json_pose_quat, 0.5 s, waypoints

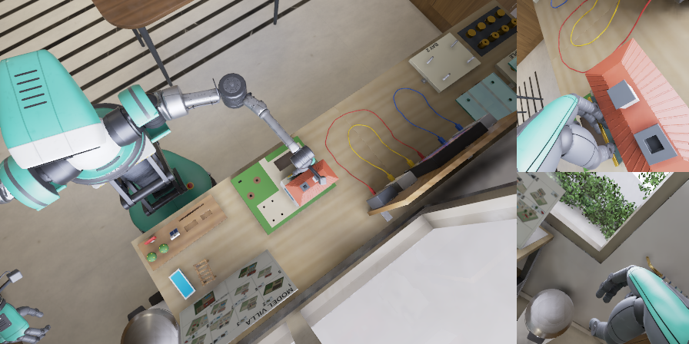R 436 -401 273, 19 -1 -98, 98 0 19, 32, tips 15 23 124, 23 70 125, 7 71 125, -10 40 66, -22 39 59. L 484 563 124, -1 -39 -92, 12 -91 39, 21, tips 15 -29 125, 24 -65 126, 6 -65 125, -10 -40 66, -22 -39 60. Base. Camera 639 253 1261, -21 15 -97, 58 82 1
{"right": {"position": [0.436, -0.401, 0.273], "rotation": [0.072, 0.706, 0.702, 0.063], "gripper": 0.032, "thumb": [0.015, 0.023, 0.124], "index": [0.023, 0.070, 0.125], "middle": [0.007, 0.071, 0.125], "ring": [-0.010, 0.040, 0.066], "little": [-0.022, 0.039, 0.059]}, "left": {"position": [0.484, 0.563, 0.124], "rotation": [0.200, 0.978, 0.058, -0.020], "gripper": 0.021, "thumb": [0.015, -0.029, 0.125], "index": [0.024, -0.065, 0.126], "middle": [0.006, -0.065, 0.125], "ring": [-0.010, -0.040, 0.066], "little": [-0.022, -0.039, 0.060]}, "base": [0.000, 0.000, 0.000]}

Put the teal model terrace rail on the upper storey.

{"right": {"middle": [0.007, 0.070, 0.125]}, "left": {"position": [0.473, 0.563, 0.134], "rotation": [0.204, 0.977, 0.059, -0.022], "gripper": 0.020, "index": [0.024, -0.064, 0.126]}}
